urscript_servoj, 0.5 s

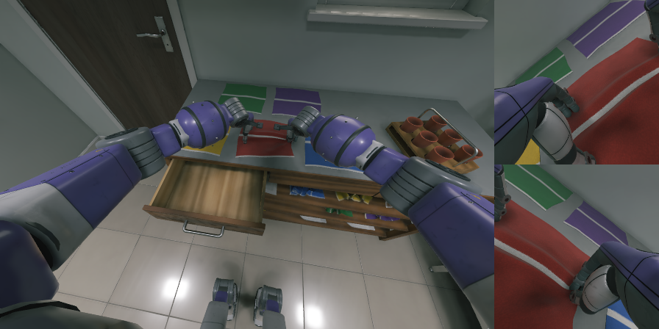R joints 79 21 -74 66 29 -56 57, 642 -100 815, 1 0 -100, 100 -4 1, 0, tips 15 45 121, 19 57 125, 4 55 124, -12 52 122. L joints 79 19 -72 61 33 -51 45, 651 80 815, 2 0 -100, -99 10 -2, 68, tips 15 -5 124, 21 -88 125, 4 -88 125, -13 -89 122. Torso joints 463. Base. Head 8 56. Camera 141 10 1338, 55 8 -83, 14 -99 0
servoj([1.3759, 0.3749, -1.2856, 1.1460, 0.5091, -0.9704, 0.9952]) # right
rq_move(255) # right
set_thumb([0.015, 0.045, 0.121]) # right
set_index([0.019, 0.057, 0.125]) # right
set_middle([0.004, 0.055, 0.124]) # right
set_ring([-0.012, 0.052, 0.122]) # right
servoj([1.3772, 0.3270, -1.2501, 1.0652, 0.5795, -0.8835, 0.7917]) # left
rq_move(74) # left
set_thumb([0.015, -0.005, 0.124]) # left
set_index([0.021, -0.088, 0.125]) # left
set_middle([0.004, -0.088, 0.125]) # left
set_ring([-0.013, -0.089, 0.122]) # left
set_torso([0.463])
set_base([0.000, 0.000, 0.0000])
set_head([0.1401, 0.9776])

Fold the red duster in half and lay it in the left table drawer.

servoj([1.3757, 0.3710, -1.2865, 1.1363, 0.5101, -0.9662, 0.9924]) # right
set_thumb([0.019, 0.067, 0.110]) # right
set_index([0.020, 0.039, 0.117]) # right
set_middle([0.005, 0.049, 0.122]) # right
servoj([1.3736, 0.3222, -1.2506, 1.0540, 0.5767, -0.8758, 0.7905]) # left
rq_move(151) # left
set_thumb([0.016, -0.029, 0.122]) # left
set_index([0.020, -0.074, 0.125]) # left
set_middle([0.004, -0.081, 0.125]) # left
set_ring([-0.013, -0.083, 0.122]) # left
set_head([0.1391, 0.9757])
